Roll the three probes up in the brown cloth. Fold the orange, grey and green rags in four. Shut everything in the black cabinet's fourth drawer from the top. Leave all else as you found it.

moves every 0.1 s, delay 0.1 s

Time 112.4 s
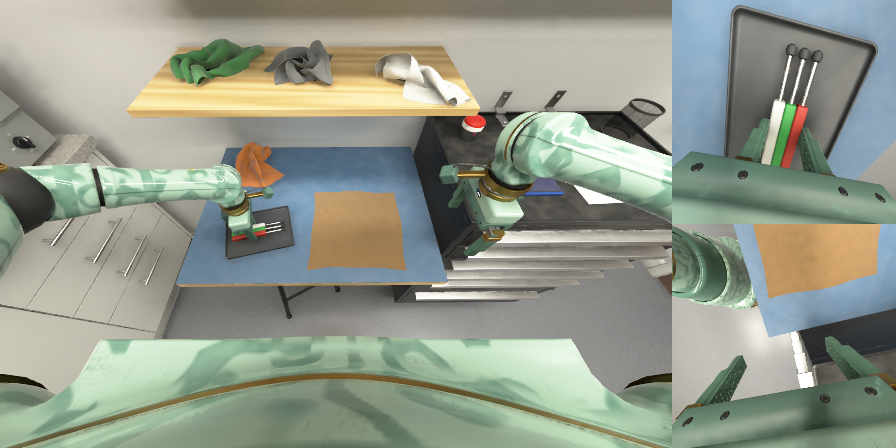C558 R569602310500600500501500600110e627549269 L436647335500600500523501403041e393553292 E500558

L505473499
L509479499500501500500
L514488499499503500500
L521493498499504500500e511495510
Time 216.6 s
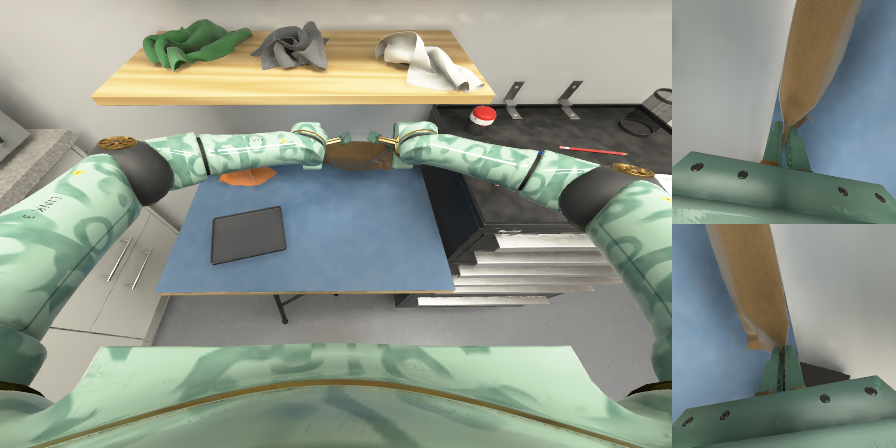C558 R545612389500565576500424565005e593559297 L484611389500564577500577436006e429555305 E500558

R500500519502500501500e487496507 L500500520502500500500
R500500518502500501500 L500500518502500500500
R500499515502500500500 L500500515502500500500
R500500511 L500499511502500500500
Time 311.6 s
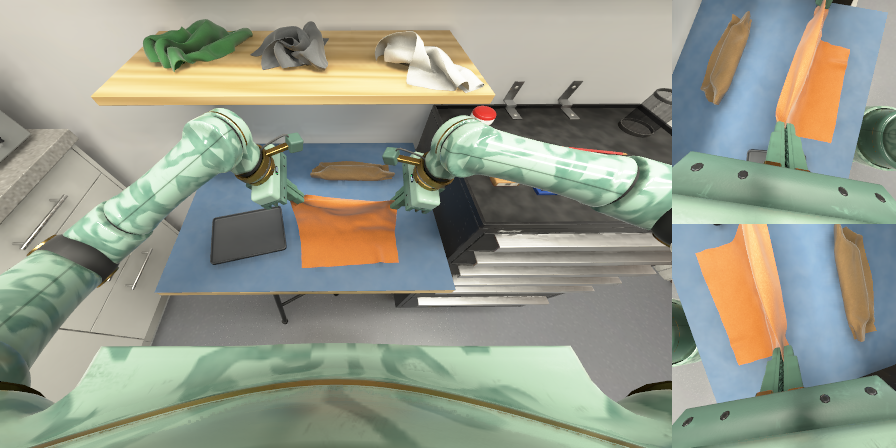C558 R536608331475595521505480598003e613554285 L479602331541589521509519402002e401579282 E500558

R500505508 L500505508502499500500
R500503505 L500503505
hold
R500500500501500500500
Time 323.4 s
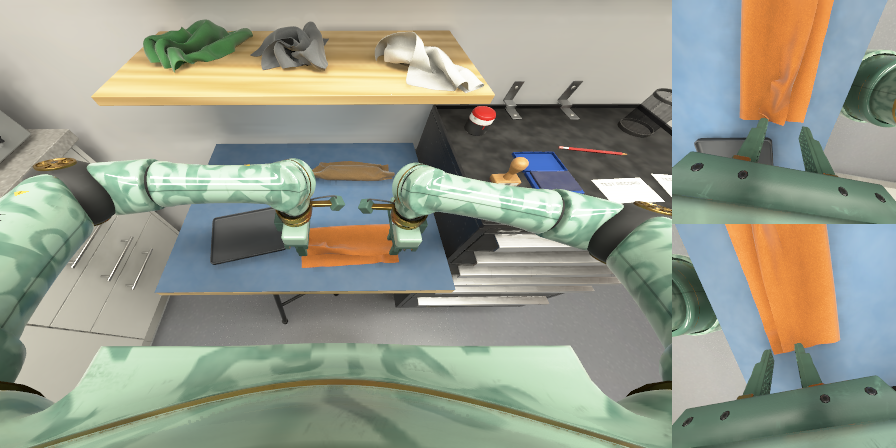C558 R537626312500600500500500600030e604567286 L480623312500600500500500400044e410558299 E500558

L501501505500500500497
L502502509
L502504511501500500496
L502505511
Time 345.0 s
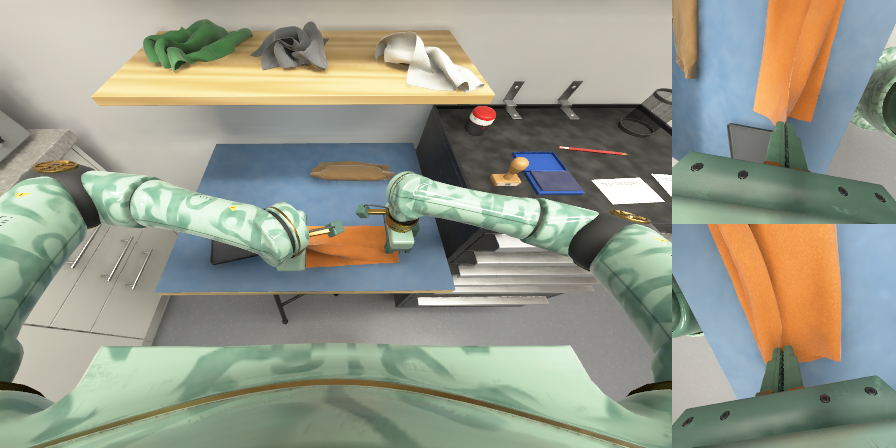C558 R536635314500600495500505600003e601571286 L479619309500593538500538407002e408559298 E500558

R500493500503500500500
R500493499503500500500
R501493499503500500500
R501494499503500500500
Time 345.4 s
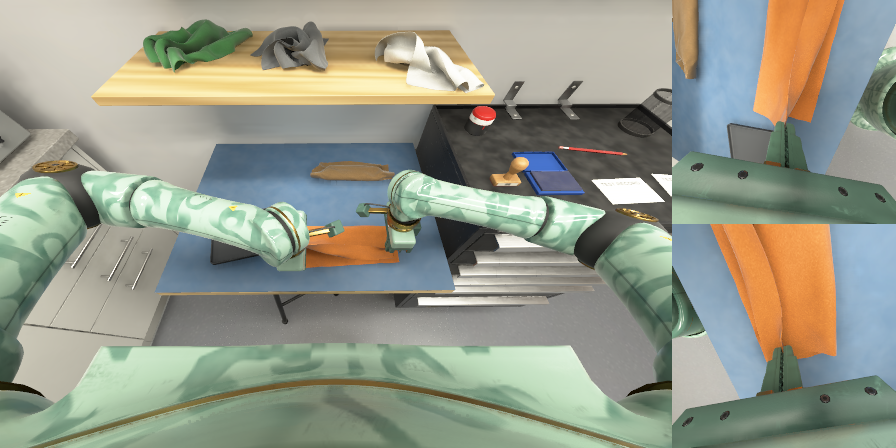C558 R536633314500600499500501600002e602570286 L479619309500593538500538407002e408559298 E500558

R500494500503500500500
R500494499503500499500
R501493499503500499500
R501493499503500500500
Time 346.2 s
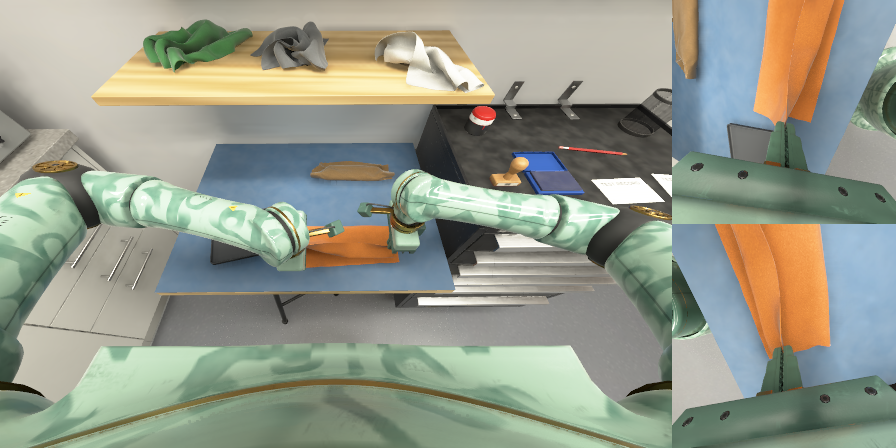C558 R537628313500600507500493600002e604568285 L479619309500593538500538407002e408559298 E500558

hold
R501497500 L500498500
R501493500501500500500 L500497501499500500500
R501488501502500500500 L500495502498500500500
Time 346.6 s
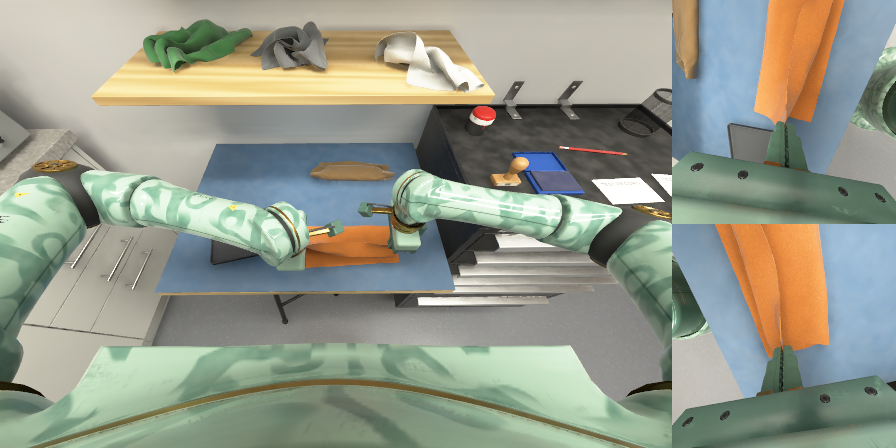C558 R537627313501600507500493600002e604568285 L479618309500593538500538407002e408559298 E500558

R502486501503500500500 L499494503497500500500
R502486502 L499494504497500500500
R502486503502499500500 L500494505498500500500
R502487503503499500500 L500495505498500500500
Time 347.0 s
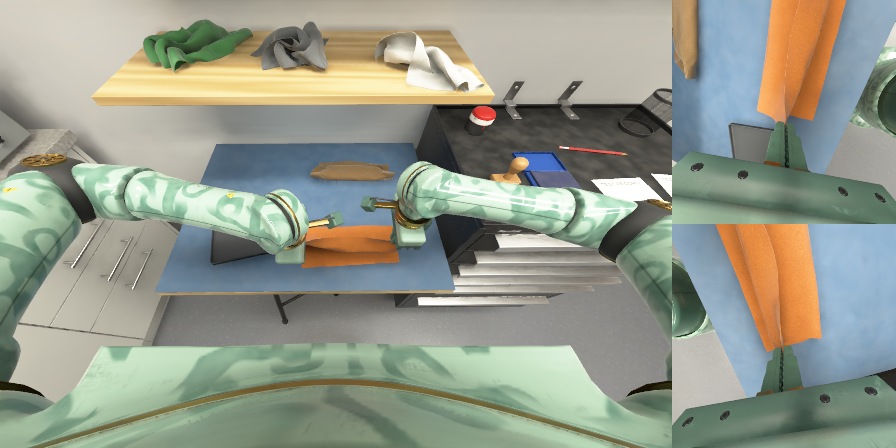C558 R538621314500599511500489599002e606565286 L479616311500594534500534406002e408557299 E500558

R502487503503500500500 L499495505497500500500
R501488504502500500500 L499494505497500500500
R501489505502500500500 L499494505497500500500
R501490505503500500500 L499495506498500500500
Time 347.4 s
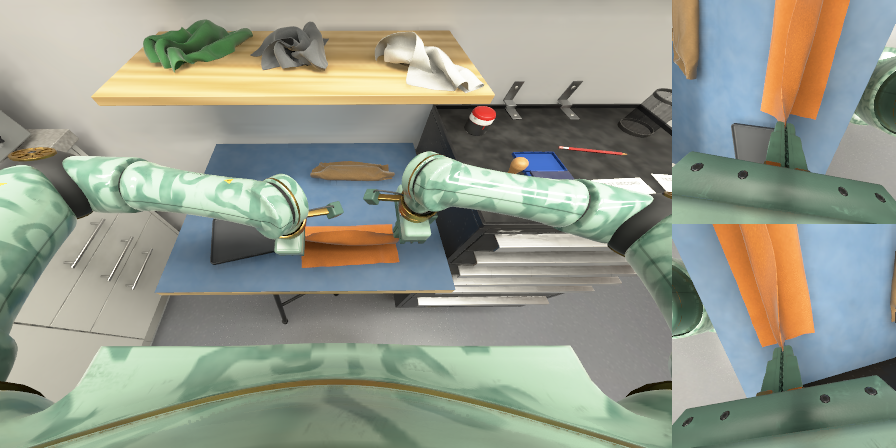C558 R538616316500599514500486599002e607562286 L479614313500595530500530405002e407554299 E500558

R501491505 L500495507498500500500
R501493506501500500500 L500495508498500500500
R500493508 L500495509498500500500
R500493510 L499495511498500500500
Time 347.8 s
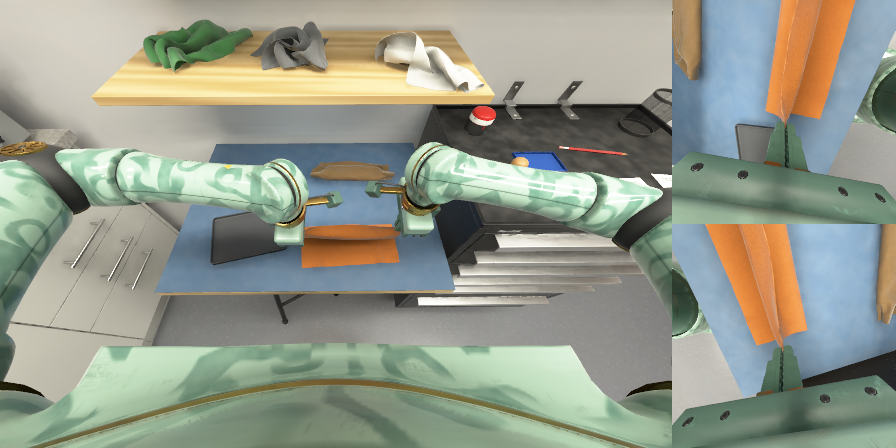C558 R539613318500599517500483599002e607560287 L479612316500596527500527404002e407552300 E500558

R500493512 L499494512498500500500
R500493513 L499494513498500500500
R500494515 L499495514
R500494516501500501500 L499495514499500500500
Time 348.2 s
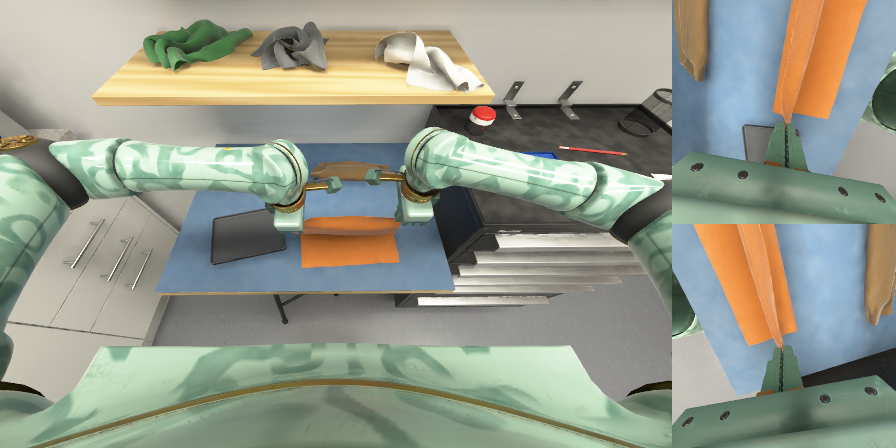C558 R539610324500599517500483599002e606558289 L478610322500597524500524403002e407551300 E500558

R500494516 L499495515498500500500
R500495515 L499495514498500500500
R500496515 L499495513498500500500
R500496513 L499496511
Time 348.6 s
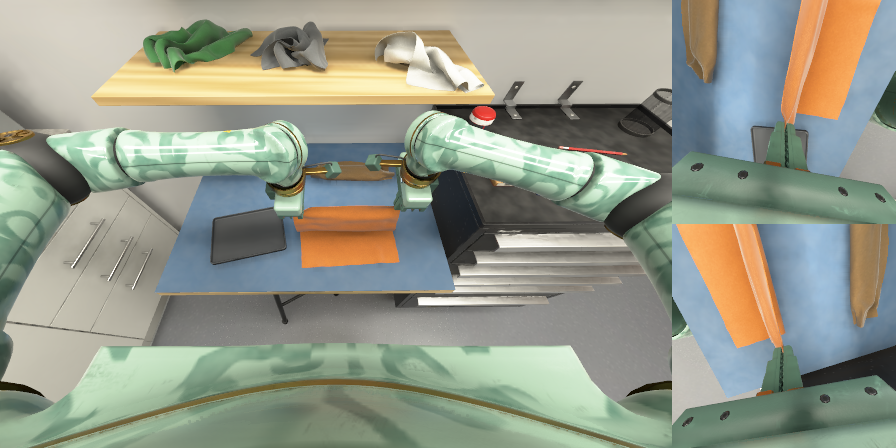C558 R539608331499599517500483599002e605557290 L478608328500598521500521402002e407549301 E500558

R500496512 L500497509499500500500
R501497509 L500497507498500500500
R501498506 L500498505
R500499503502500500500 L500499502501500500500
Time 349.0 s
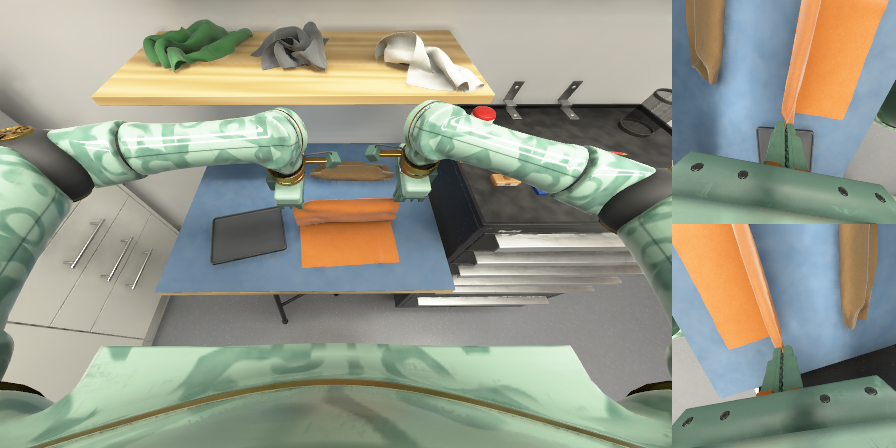C558 R539607335499599517500483599002e603557292 L478607332500598518500518402002e409548301 E500558

R500500499504500500500 L500500499503500500500
R501501494506500499500 L499502494505500501500
R501502491507500499500 L500502491506500500500
R501502493 L500501493504500500500
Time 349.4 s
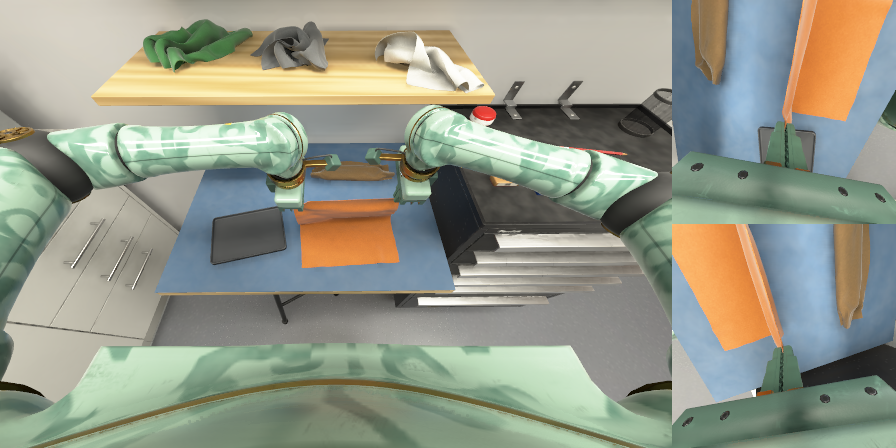C558 R539607335500597524500476597002e604557291 L478607331500597523500523403002e408549301 E500558

R500501497
hold
L500500500
hold
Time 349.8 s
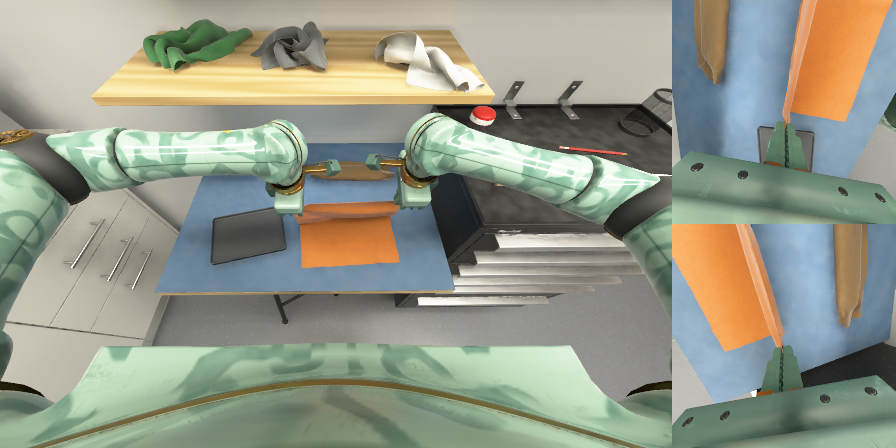C558 R539608333500597526500474597002e605558290 L478607330500597526500526403002e408549301 E500558

R500500496501500500500 L500501497501500500500
R501502491504500501500 L500503491504500500500
R501504488506500500500 L501504487506500500500
R501504487507500500500 L501504487507500500500
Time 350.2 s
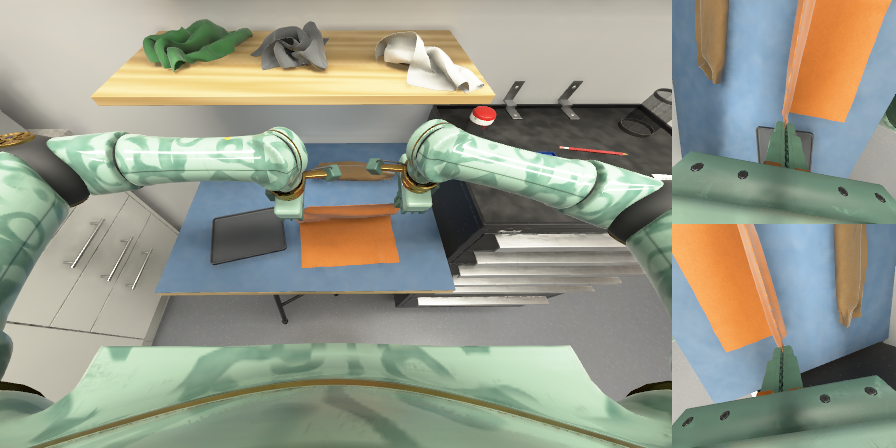C558 R540608331500596529500471596002e606559289 L478608327500596529500529404002e407550300 E500558

R501505488507500500500 L501504488506500500500
R501505489506500500500 L500505489506500500500
R501505489505500500500 L501505490505500500500
R501505490505500500500 L501506490505500500500
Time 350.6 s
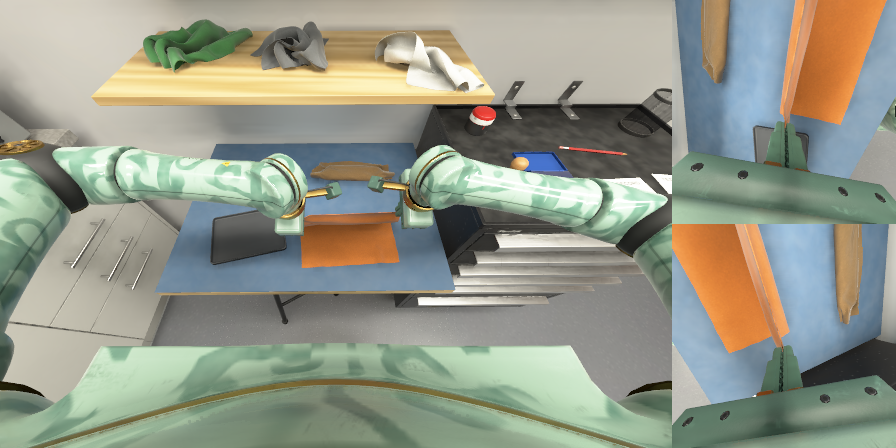C558 R540610326500593538500462592002e609561285 L478610323500593538500538407002e407552299 E500558

R501506490505500500500 L501506490505500500500
R501507490505500500500 L500506490505500501500
R501507490505500500500 L500506490505500501500
R501506491505500500500 L501506490506500500500
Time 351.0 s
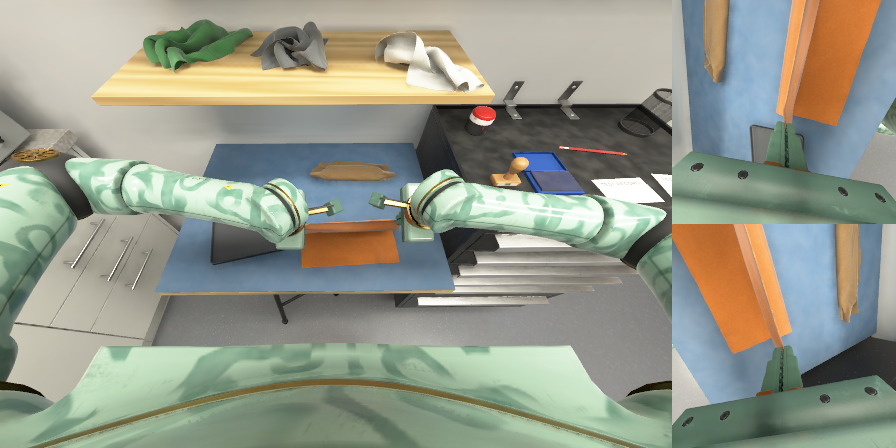C558 R540613322500590545500455590002e610564282 L479613319500590544500544410002e407555299 E500558

R501506491506500500500 L501507490506500500500
R501507491506500500500 L500507491505500500500
R501508491505500500500 L500507492505499500500
R501507491505500500500 L501507491505500500500
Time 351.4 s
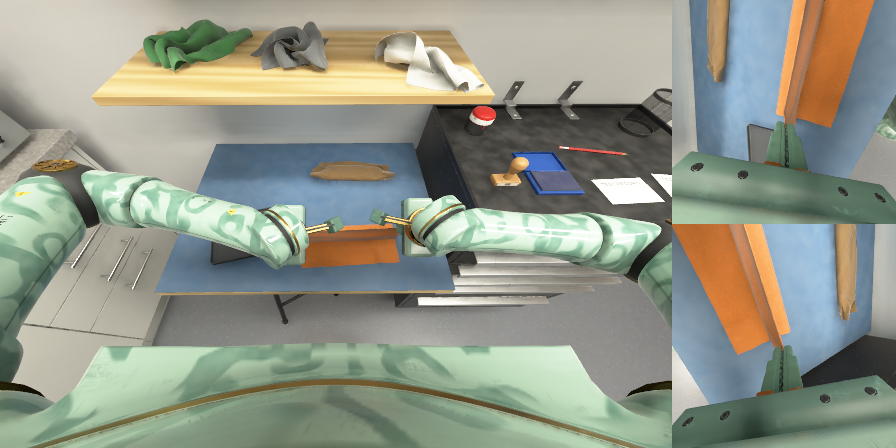C558 R541616319500586552500448586002e612567279 L479616315500586551500551414002e408558298 E500558

R501507492505500500500 L501508491505500500500
R500508492504500500500 L500508492504500500500
R500508492504500500500 L500508492504500500500
R501509492504500500500 L501508492504500500500
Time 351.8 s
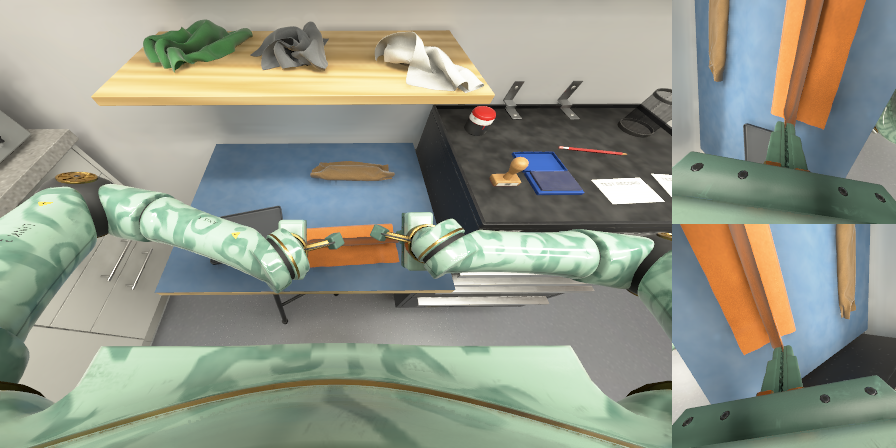C558 R541620315500582557500443582002e612571276 L479620311500582557500557418002e410563297 E500558

R501509492504500500500 L501509492504500500500
R500509492504500500500 L501509493505500500500
R500509493505500500500 L500510493505500500500
R501510494505500500500 L500510494504500500500
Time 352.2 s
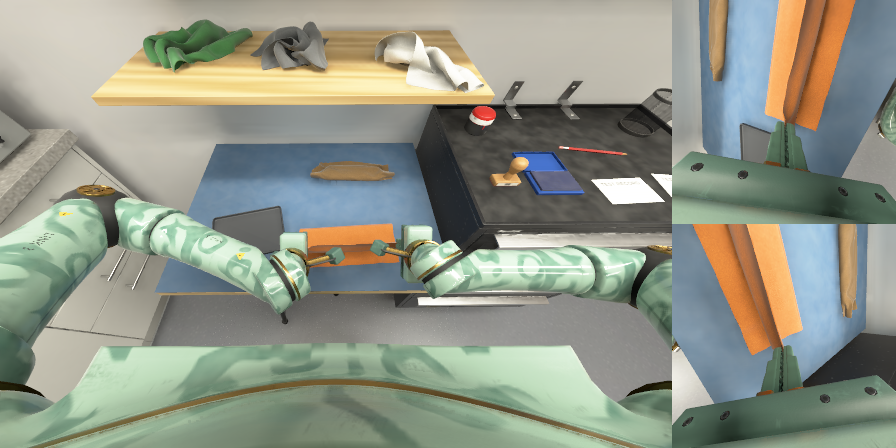C558 R541624312500579562499438579002e613574272 L480624308500578562500562422002e411568295 E500558

R501510494504500500500 L500510494503500500500
R501510495503500500500 L501509494504500500500
R500510495503500500500 L501510494504500500500
R500510495504500500500 L500511495503500500500
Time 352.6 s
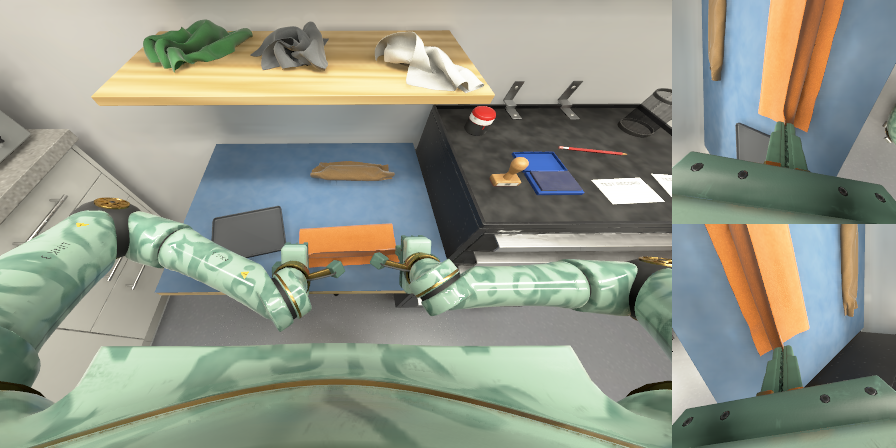C558 R541628310500575566499434575002e613577269 L480628306500575566500566425002e413573293 E500558

R500510496503500500500 L500510496503500500500
R500508497502500500500 L500508498
R500505498502500500500 L500505498501500500500
L500502499501500500500
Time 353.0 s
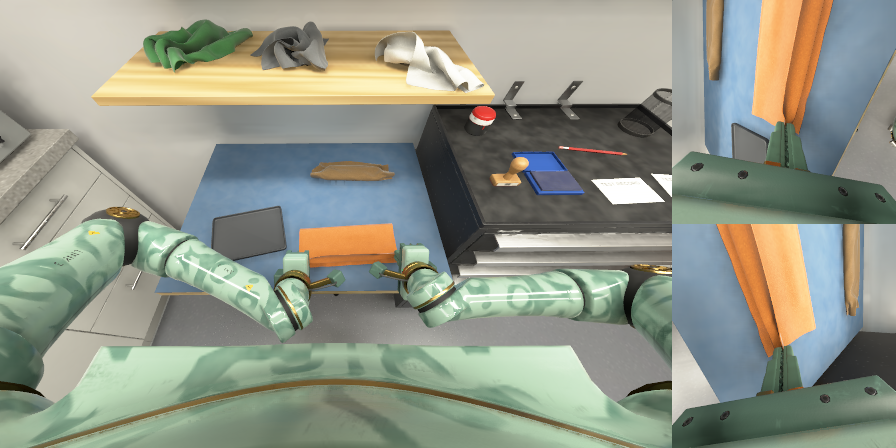C558 R541632308500572569499431572002e612579267 L480632305500572569500569428002e414576291 E500558

hold
hold
R500500499 L500500499499500499500
R500501497 L500500498499500497500
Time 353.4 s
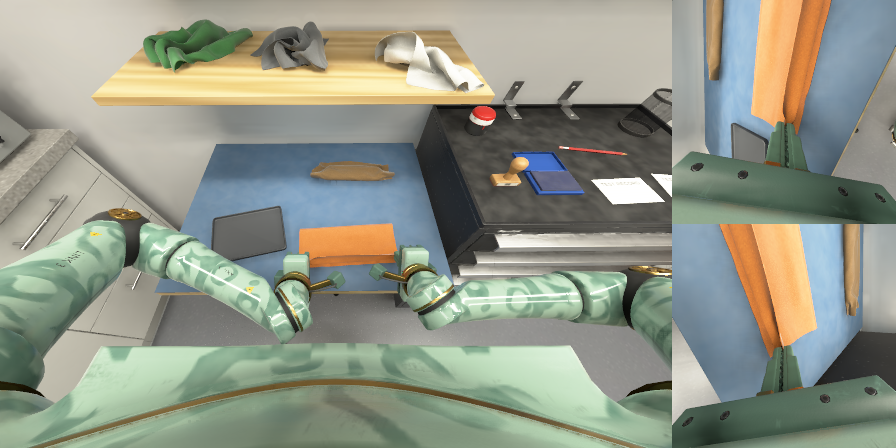C558 R541632308500572570499430572002e612580267 L480632304500572569500569428002e414577291 E500558

R500501494 L500501496498500495500
R500501493 L500501496497500494500
R501501494500501501500 L500501495497501494500
R500502495 L500501495497501494500e493492502
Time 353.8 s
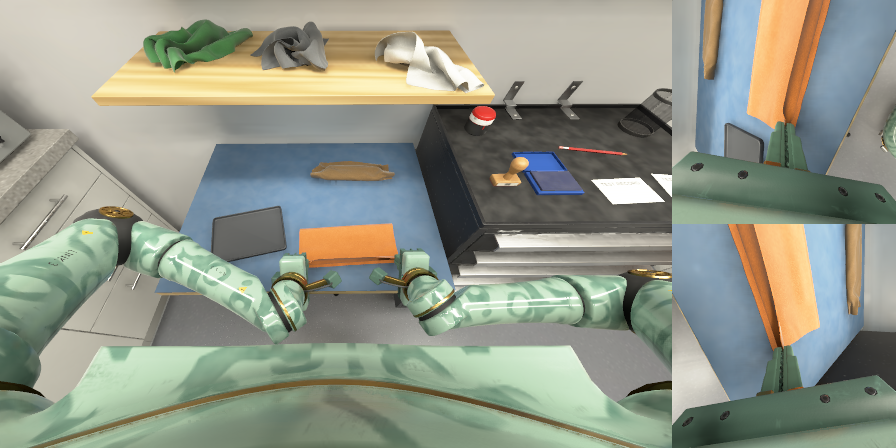C558 R541633306500572570500430572002e612580266 L480633303506574567505567426002e412575291 E500558

R500502496 L499502496497500494500e493492501
R500502496 L499502496498500493500e491494500
R500502497 L500502496498500492500
R500502497 L500502496499500492500
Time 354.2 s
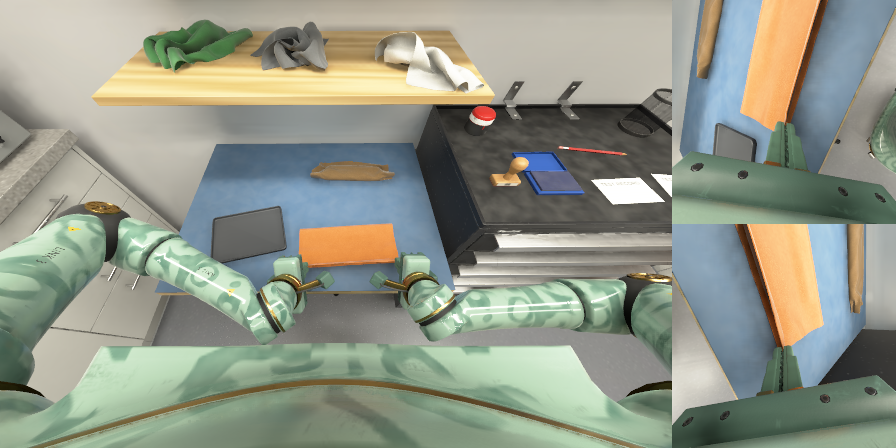C558 R541634304500572569500431572002e612581265 L480634301513576564511563423002e409572291 E500558

R500501498 L500501497499500493500
R500501499 L500501497499501495500
L500500499
hold
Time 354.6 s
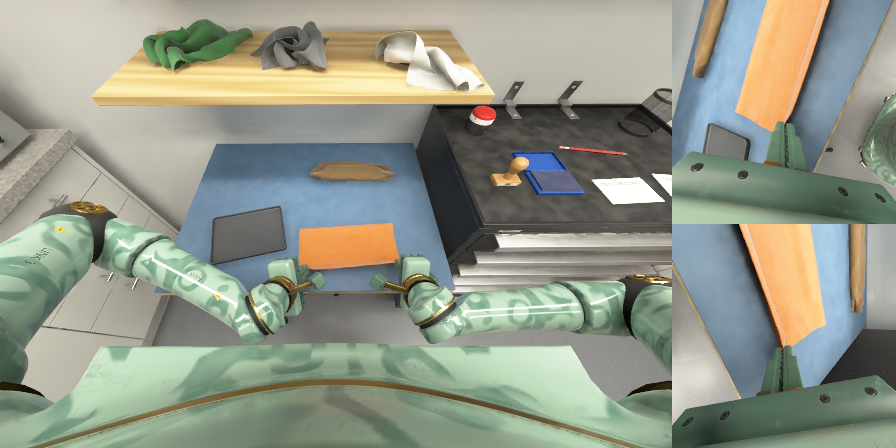C558 R542634304500572569500431572002e612581264 L480634300520575563516561422002e405571290 E500558

hold
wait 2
R500498499500500500512 L500499499500499499512
R500497497499500499521 L500497498500499499521
R500496495498500499500 L499496495499500499500
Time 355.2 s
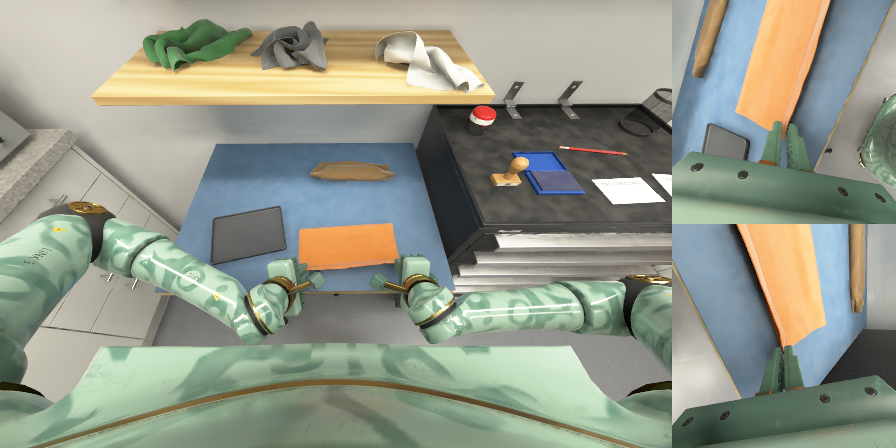C558 R541634303500572569500431572018e612581264 L480634300520575563517560422022e404571290 E500558

R500496493496500500504 L499496493497501499504
R501497491494500500500 L499497492496501499500
R501498491493500500500 L500498492495501500500
R501498493493500500500 L500498494494501501500
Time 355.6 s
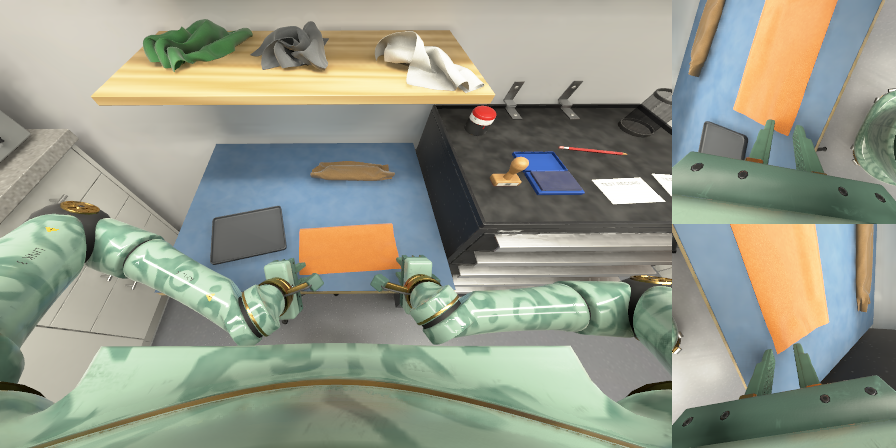C558 R542633300500577564500436577027e613581264 L479633297522578559517557419027e403570290 E500558

R501497496493500500504 L500497496493502502504
R500496498492500499500 L499496498492502503500e502486508
R500496499491500499500 L499496498492501503500e503485509
R500495499491500500500 L500496499492501503500
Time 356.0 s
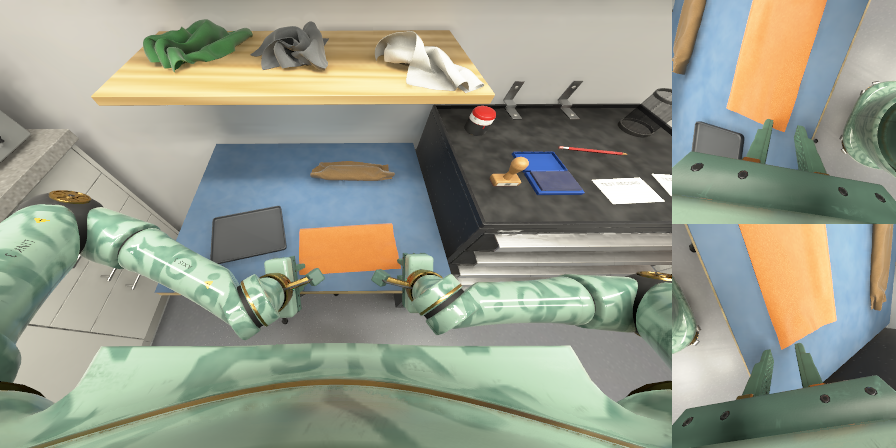C558 R542632299501583555500445583031e613580265 L479631296521584550513549414031e403567292 E500558

R500495499492500500503 L500496499492502504503
R500495499492500500500 L499495500492502504500
R500494500491500500500 L499494500492501504500
R500493500491500500500 L499493501493501504500
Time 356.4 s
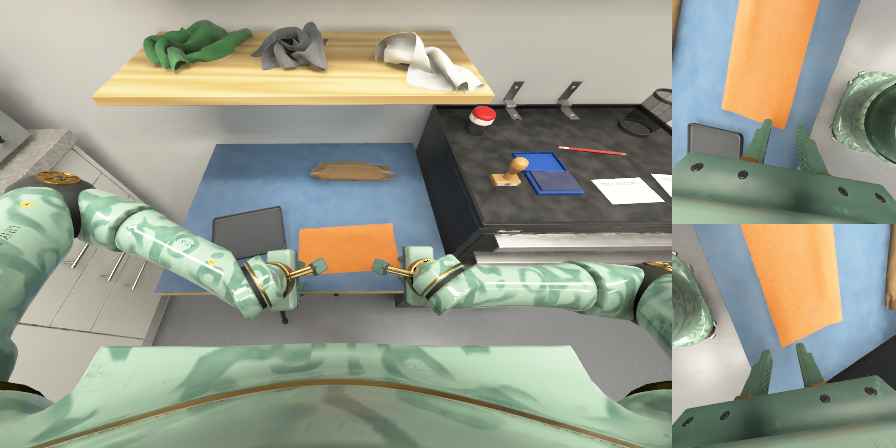C558 R542630298500590544500456590034e613578268 L479630295517590540509539408034e404561295 E500558

R500493501492500500504 L500493502492502503504
R500493502492500500500 L499493502492502503500
R500492503491500500500 L499493503492501504500
R500492504491500500500 L499492505492501504500
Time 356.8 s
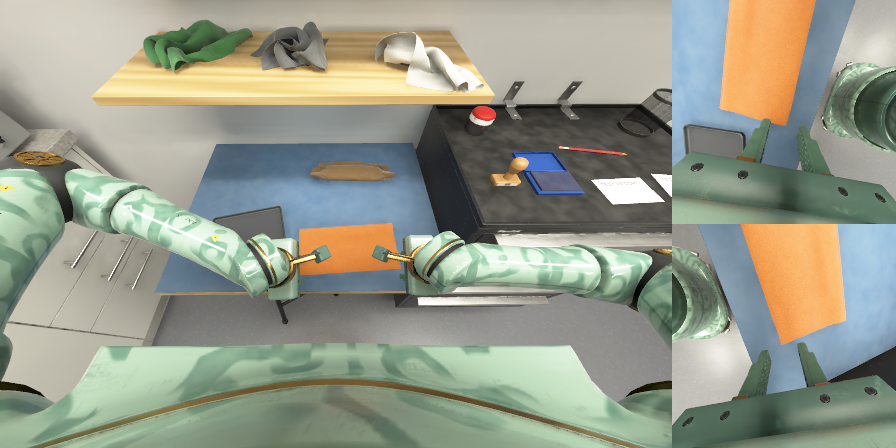C558 R542627299500594533500467594038e613574271 L479627296513595529505529404038e405555298 E500558

R500492505492500500500 L500491506492501504500
R500492504493500500500 L500492506494501503500
R500493504495500500503 L500494504496501502503
L500497502
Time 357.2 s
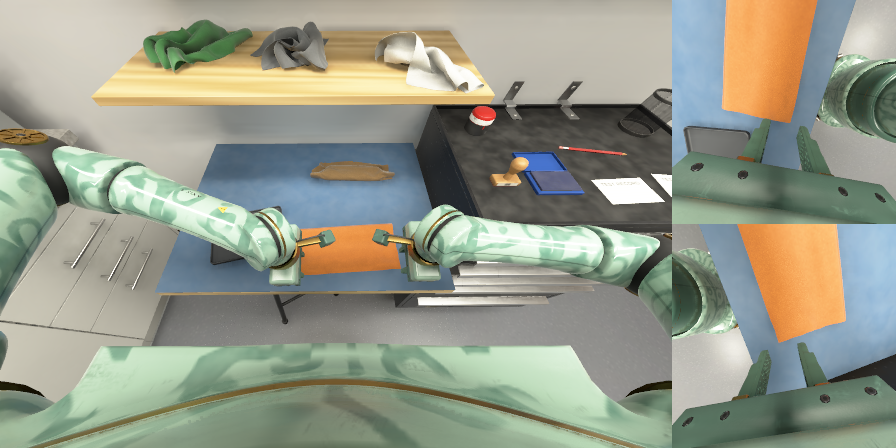C558 R542624301500598522500478598038e613571275 L479624299509598519503519402038e406548300 E500558

R499499500499500500500
hold
hold
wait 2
R499499498500503501500 L501499506499503500500
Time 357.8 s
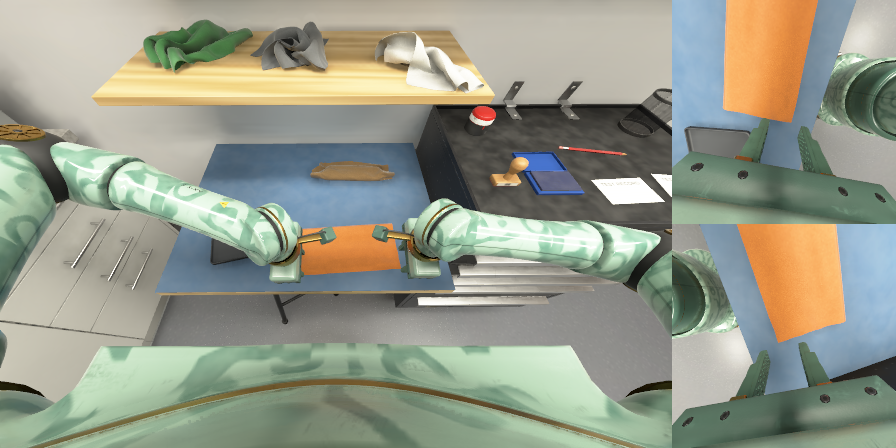C558 R542623301500598520500480598041e612570276 L479623299508598518502518402041e407547301 E500558

R497499496500506502500 L503499514498507500500
R494499495499510504500 L506498522498511500500
R491499494498513506500 L508497528498514500500
R490498494498514506500 L509497529497516500500
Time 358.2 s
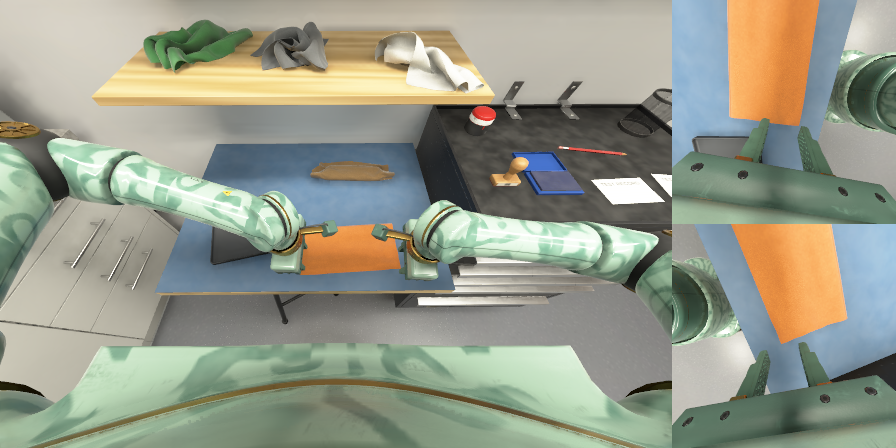C558 R540623300499598520509480598041e612570276 L480623304510598515493516402041e407546301 E500558

R490498495499515506500 L509498529497516501500
R490499496499515506500 L509499526498516501500
R489499496499514507500 L510498524498516500500
R489499497499514507500 L510499521497516500500
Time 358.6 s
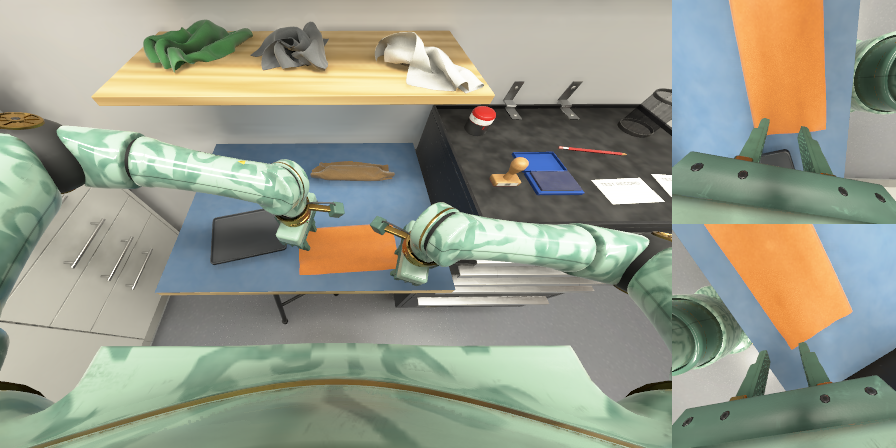C558 R536622298494598519531484594041e610572277 L484622317511599508470511405041e410545303 E500558

R489499497498514506500 L510499519497516500500
R489499498498515506500 L510499516498516500500
R488499499499515506500 L510499513498516500500
R488499499499515506500 L511500509498516501500
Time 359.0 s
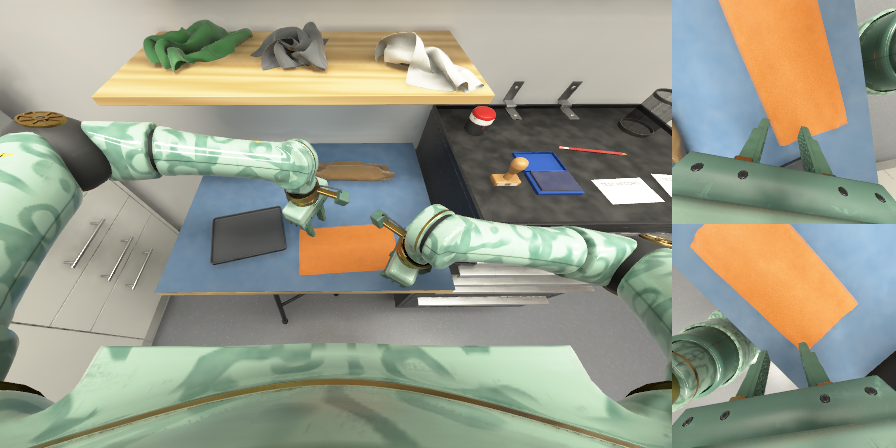C558 R531622297489598519552490585041e609574277 L488622325512599501449507415041e416546304 E500558

R488500500500514505500 L511500506499516501500
R487500501501515504500 L511500504499516501500
R487500502502515503500 L511501503500515501500
R486501504502516503500 L513502502500515501500
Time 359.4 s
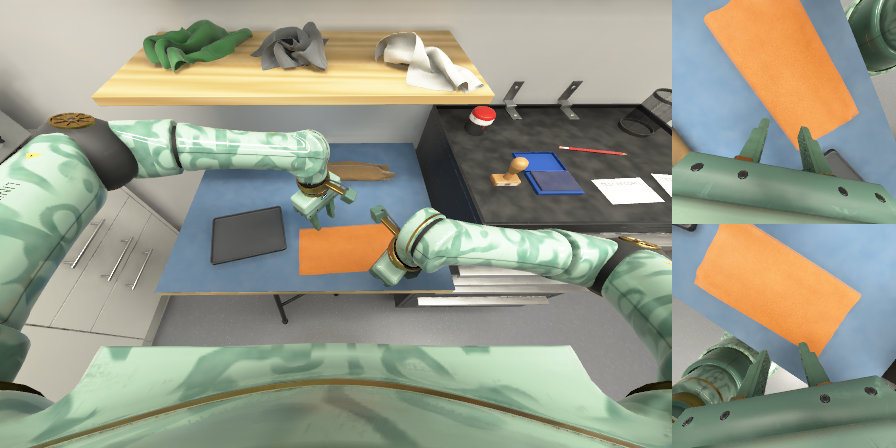C558 R526622297486597521570494571041e605577278 L493622328510599495430504429041e422547306 E500558

R486502505502516503500 L514502502500516501500
R486503506502515503500 L514502502500516501500
R486504506502515502500 L514503502500516501500
R486505507502516502500 L513505502500515501500
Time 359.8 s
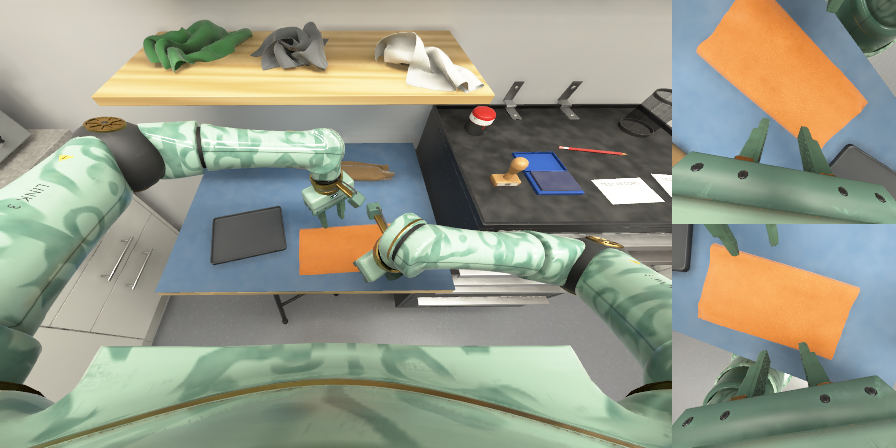C558 R520623300488595527585496553041e598581280 L498623329507599493415502448041e430549307 E500558

R486505507502516503500 L513506501500516501500
R487506508502516503500 L512506501501516501500
R488507509502515503500 L511507500501515501500
R489510510502515502500 L511510499500515501500
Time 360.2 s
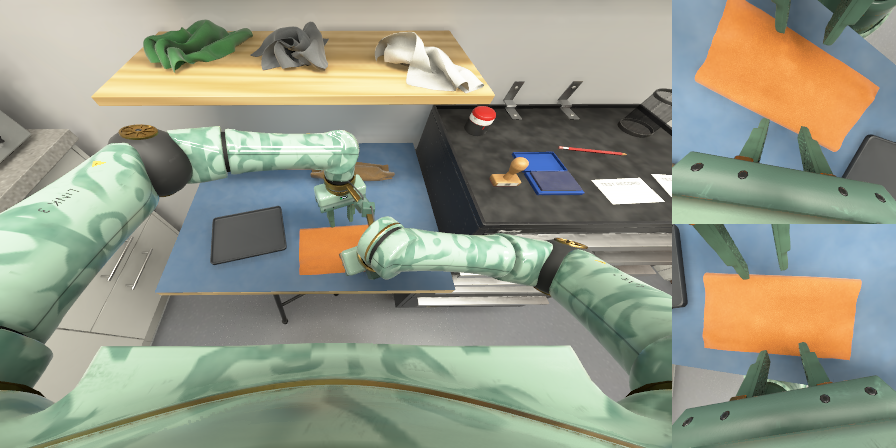C558 R514626303491594532595498531041e590585281 L504626330503600491405501469041e438552307 E500558

R490512509502515501500 L509512498500515501500
R493514508502513501500 L507514496500513500500
R495513507502509501500 L504514495501509500500
R498508504 L502509496
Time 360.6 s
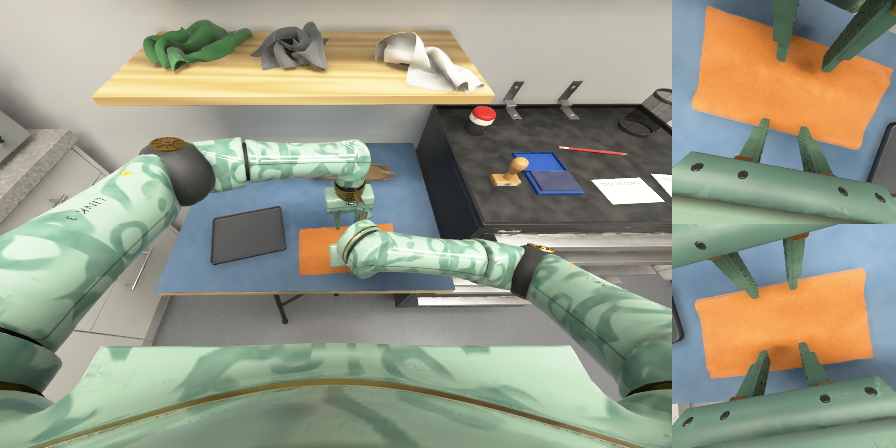C558 R510631307497593536599499510041e583589280 L508631329500600490401499490041e445556306 E500558

R499503501 L501503498
L500500500500500500500
hold
hold
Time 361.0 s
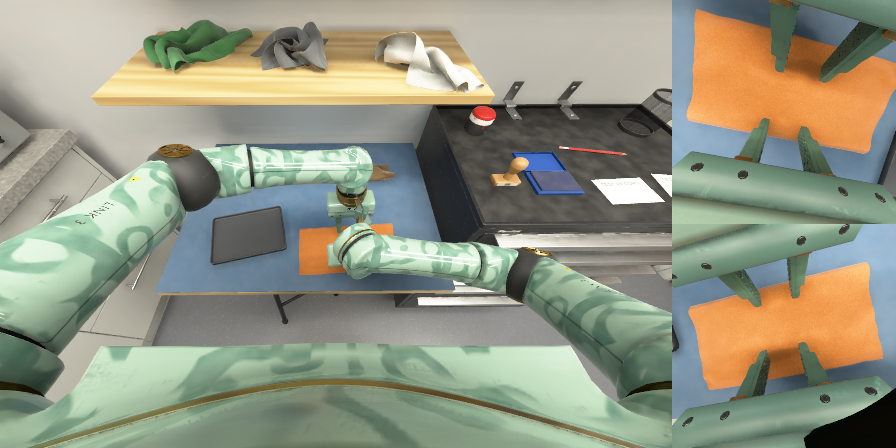C558 R510633308498593537600500507041e582590280 L508633328500600491400499494041e445558305 E500558

R500500500 L500501499
R500502500 L499502500
R500503499 L498505500
R500504499 L498506500
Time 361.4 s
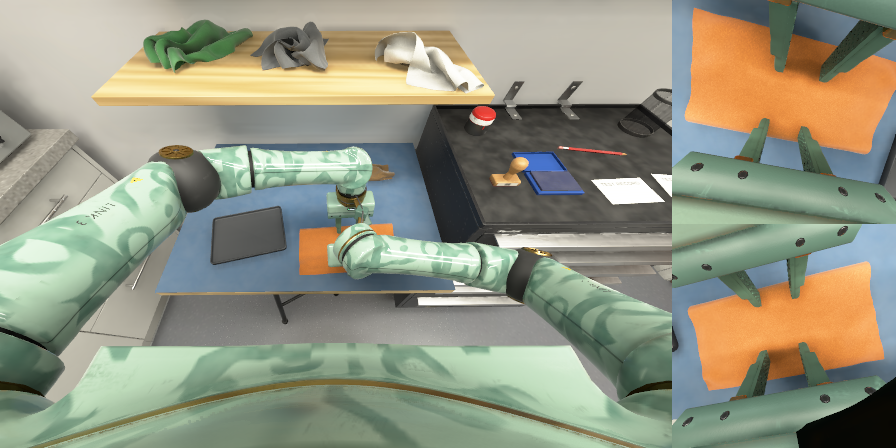C558 R510634308498593537600500507041e582590280 L508634328500600491400499494041e445558305 E500558

R499504500 L498505500
R499503500 L499503500500500499497
L499502500
hold
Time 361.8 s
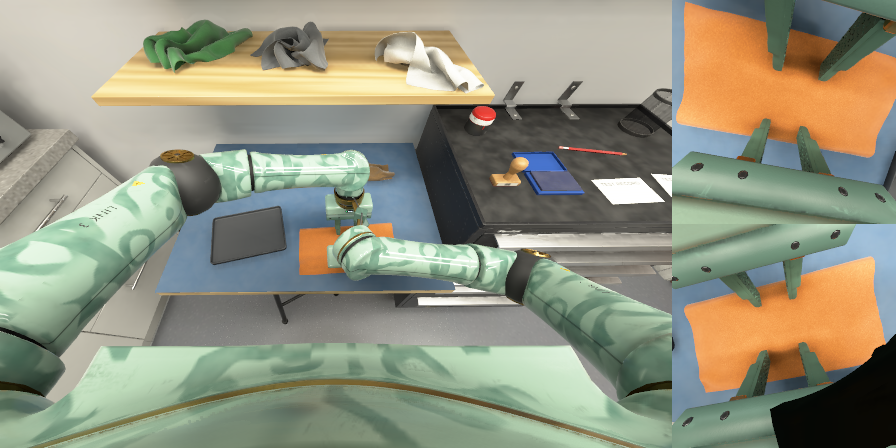C558 R510636308498593537600500507041e582591279 L507636329500600491400500494038e445560304 E500558

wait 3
L500500499500500500503
hold
hold
L500499500
hold
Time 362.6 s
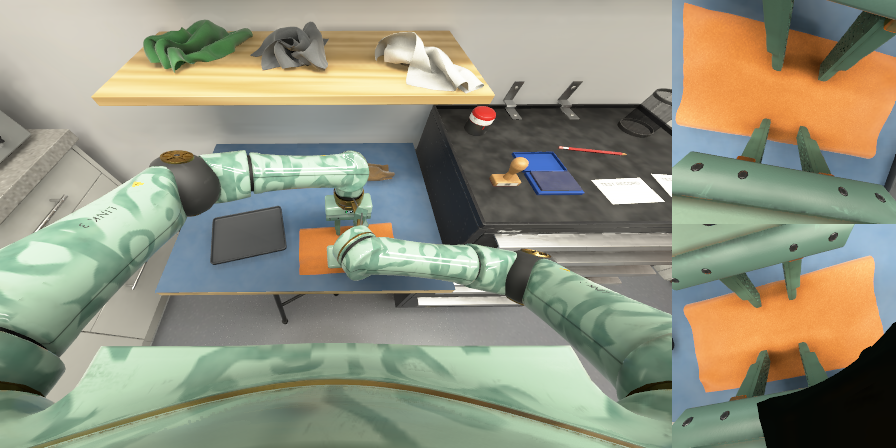C558 R510636308498593537600500507041e582591279 L507637328501600491400500494041e445560304 E500558

L500499500500500500497
L501499500
hold
L500499500500500500509
L500500500
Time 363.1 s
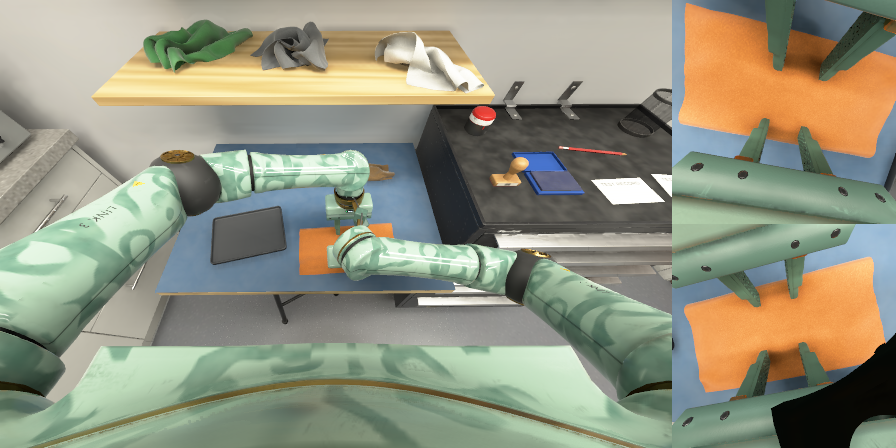C558 R510636308498593537600500507041e582591279 L508636329501600491400500494041e445560304 E500558

R500500499
hold
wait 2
R500500500
R500501500 L500501500
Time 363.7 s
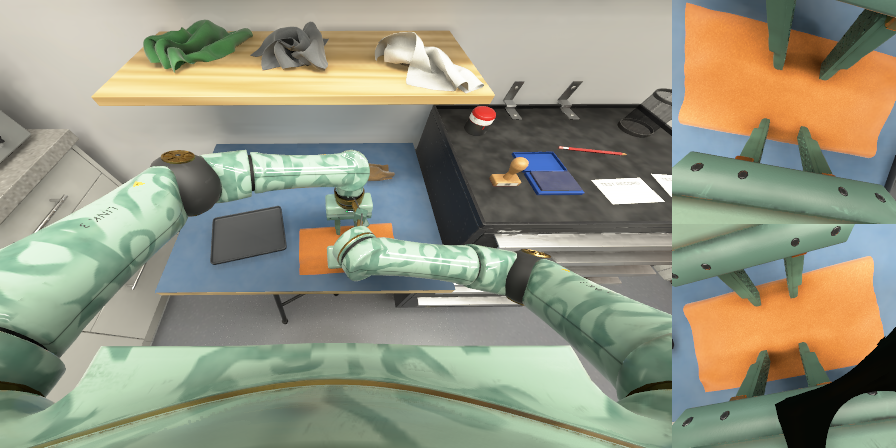C558 R510636308498593537600500507041e582591279 L508636329501600491400500494040e445560304 E500558

R500502500 L500502500
R500502500 L500502499
R500502500 L499502500
R500502499
